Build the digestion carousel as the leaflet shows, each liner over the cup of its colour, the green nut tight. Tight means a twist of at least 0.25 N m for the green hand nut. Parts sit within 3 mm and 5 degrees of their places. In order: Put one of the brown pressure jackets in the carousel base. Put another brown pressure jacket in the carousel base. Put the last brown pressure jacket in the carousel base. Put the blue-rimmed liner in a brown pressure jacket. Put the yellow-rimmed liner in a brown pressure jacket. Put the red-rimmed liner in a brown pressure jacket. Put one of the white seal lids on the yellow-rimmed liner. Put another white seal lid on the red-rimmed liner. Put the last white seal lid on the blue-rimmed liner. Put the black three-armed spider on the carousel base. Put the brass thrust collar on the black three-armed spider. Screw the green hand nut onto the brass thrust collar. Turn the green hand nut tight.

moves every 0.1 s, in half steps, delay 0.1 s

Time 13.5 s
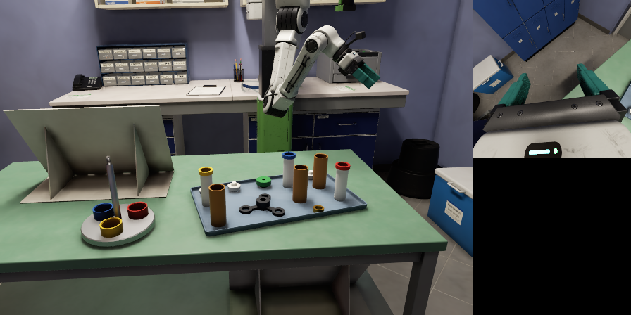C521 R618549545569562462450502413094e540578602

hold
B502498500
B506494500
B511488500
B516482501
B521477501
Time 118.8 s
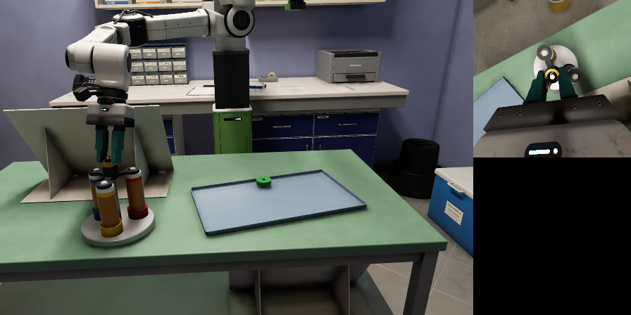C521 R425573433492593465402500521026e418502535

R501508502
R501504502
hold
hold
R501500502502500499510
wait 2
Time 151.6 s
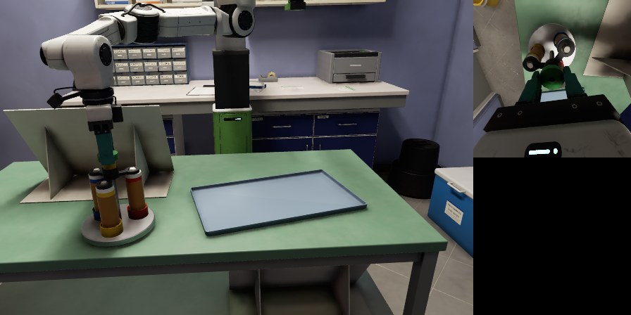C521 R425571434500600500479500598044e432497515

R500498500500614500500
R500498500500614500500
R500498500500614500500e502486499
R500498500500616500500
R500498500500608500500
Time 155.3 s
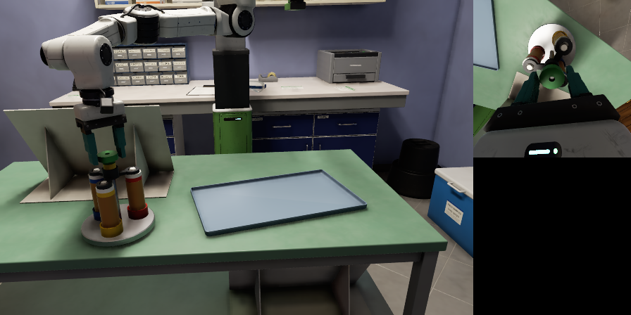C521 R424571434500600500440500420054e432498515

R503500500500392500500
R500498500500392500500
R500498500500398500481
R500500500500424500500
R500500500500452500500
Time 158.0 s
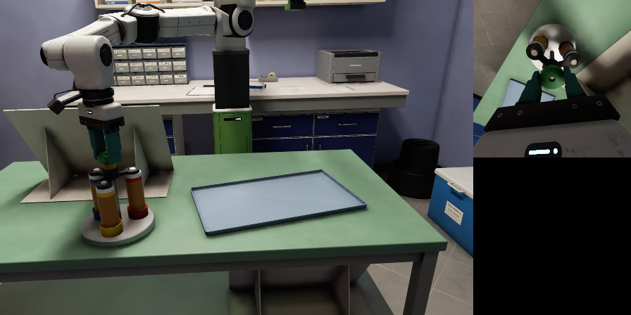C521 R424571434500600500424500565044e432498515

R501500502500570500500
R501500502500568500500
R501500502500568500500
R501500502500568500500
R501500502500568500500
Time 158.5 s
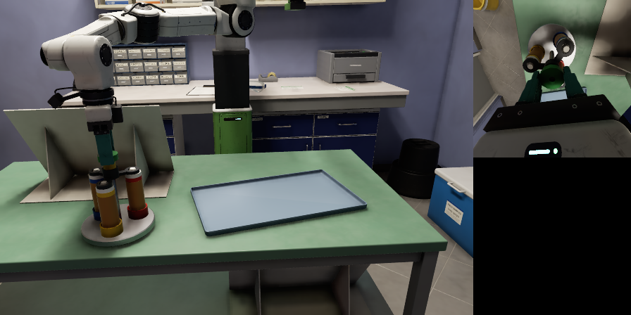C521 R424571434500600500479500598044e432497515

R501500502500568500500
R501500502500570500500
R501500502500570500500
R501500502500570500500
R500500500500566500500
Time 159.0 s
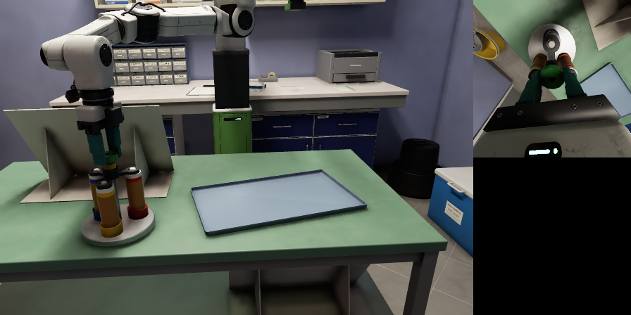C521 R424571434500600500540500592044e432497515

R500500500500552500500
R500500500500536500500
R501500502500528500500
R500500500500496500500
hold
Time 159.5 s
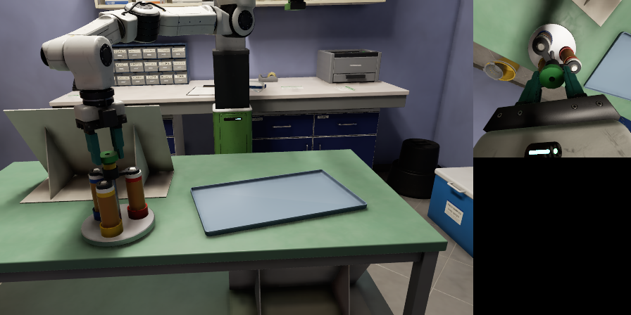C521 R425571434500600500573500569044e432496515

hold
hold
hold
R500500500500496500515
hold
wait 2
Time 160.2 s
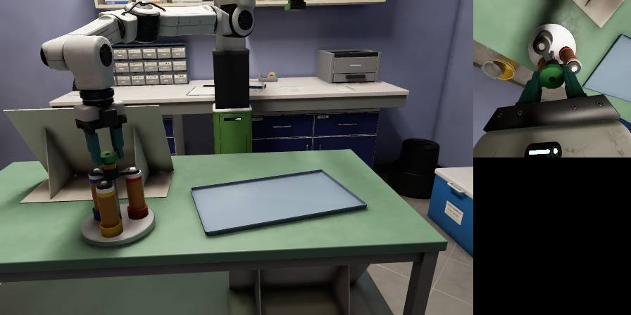C521 R425571434500600500569500572044e432496515

hold
hold
R501496502
R501480502
R498462501
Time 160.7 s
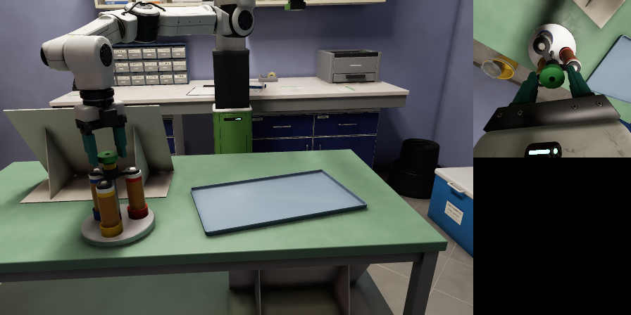C521 R425571434500600500568500573059e432496515

R501456504501492502500
R502460509503482503500
R504468515504468505500
R505472519506456508500
R509476524505448509500
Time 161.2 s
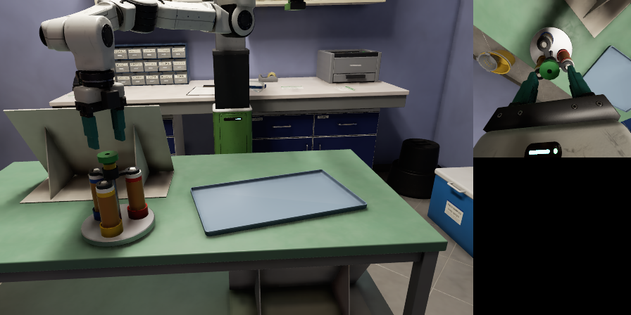C521 R425560437496600502551500586059e431488517

R508476527505446509500
R508478527503448510500
R509478524503448510500
R509480524502446512500
R509480524502446512500
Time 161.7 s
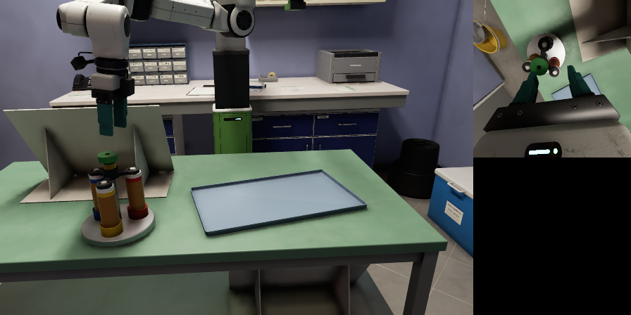C521 R427555443486599501509500600059e427482522

R512478524500448510500
R512480524498448510500
R513480523498448510500
R513482523496446511500
R513484523495446509500
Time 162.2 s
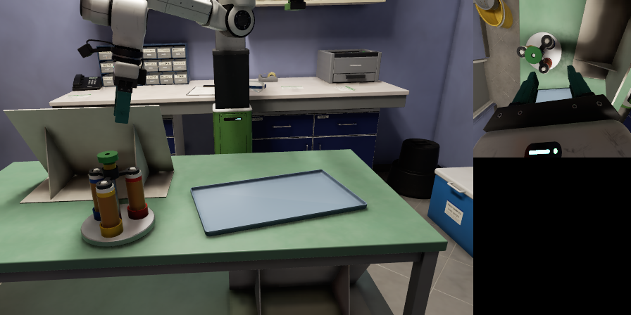C521 R430550449478597491461500592059e423474531

R516488526495448509500
R517492525493450508500
R516500523494454505500
R511510520495464504500
R508518517497478503500
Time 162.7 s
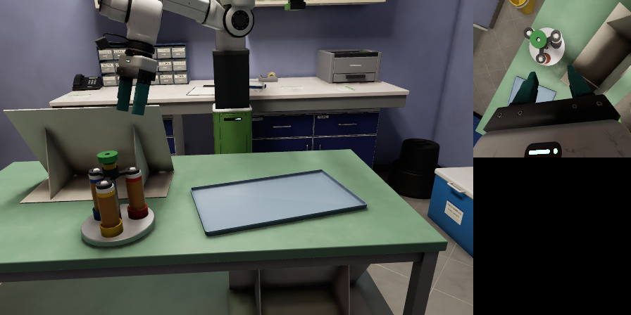C521 R434548455479594475424500565059e418469542

R508514509498490501500
hold
R500500500
hold
hold
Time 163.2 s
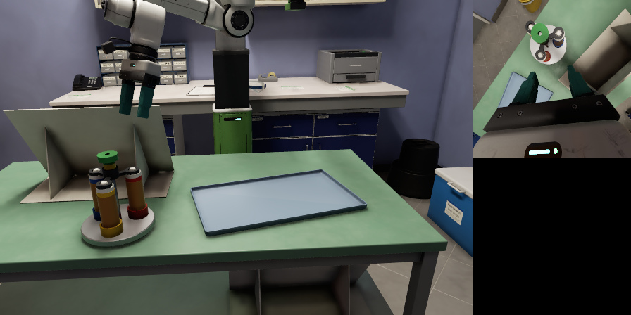C521 R435551456480594472420500560059e417470545

hold
hold
hold
hold
hold
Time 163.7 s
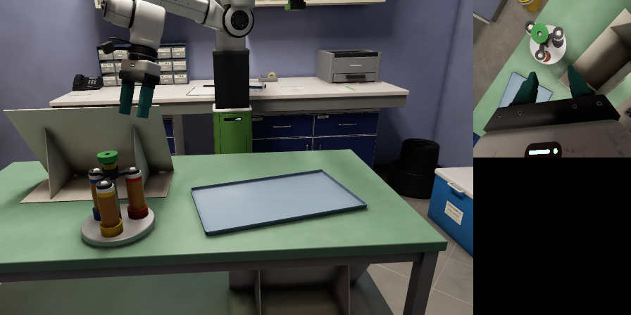C521 R435551456480594473420500560059e417470545

hold
hold
hold
hold
hold
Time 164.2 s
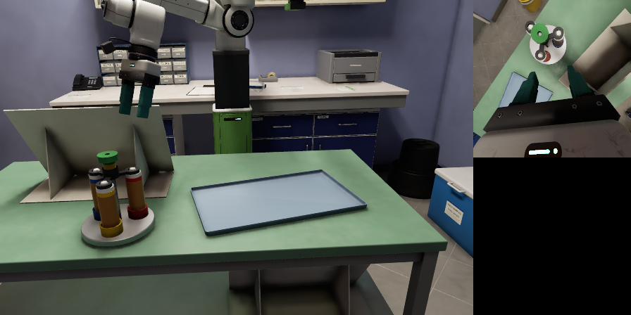C521 R435551456480594473420500560059e417470545

done
